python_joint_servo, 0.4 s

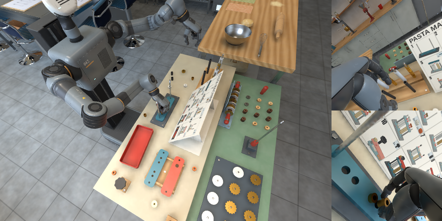R joints 80 35 -96 112 41 -92 94, 521 -9 49, 0 -36 -93, 100 1 -1, 6, tips 17 30 123, 25 61 125, 6 45 64, -14 43 57. L joints 38 71 -7 118 60 -101 51, 561 338 328, 0 0 -100, -97 -26 0, 19, tips 17 -21 123, 26 -71 125, 6 -44 75, -13 -40 67. Torso joints 610. Base. Camera 799 -430 857, -27 46 -85, 89 44 -5
right.servo_j([1.397, 0.608, -1.671, 1.955, 0.724, -1.608, 1.643])
right.gripper.move(0.006)
right.move_thumb(0.017, 0.030, 0.123)
right.move_index(0.025, 0.061, 0.125)
right.move_middle(0.006, 0.045, 0.064)
right.move_ring(-0.014, 0.043, 0.057)
left.servo_j([0.670, 1.232, -0.130, 2.068, 1.049, -1.761, 0.888])
left.gripper.move(0.019)
left.move_thumb(0.017, -0.021, 0.123)
left.move_index(0.026, -0.071, 0.125)
left.move_middle(0.006, -0.044, 0.075)
left.move_ring(-0.013, -0.040, 0.067)
torso.move(0.610)
base.move(0.000, 0.000, 0.000)

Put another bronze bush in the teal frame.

right.servo_j([1.394, 0.602, -1.684, 1.958, 0.697, -1.616, 1.663])
right.gripper.move(0.000)
right.move_thumb(0.019, 0.037, 0.121)
right.move_index(0.024, 0.054, 0.123)
right.move_ring(-0.013, 0.043, 0.057)
left.move_ring(-0.013, -0.040, 0.066)
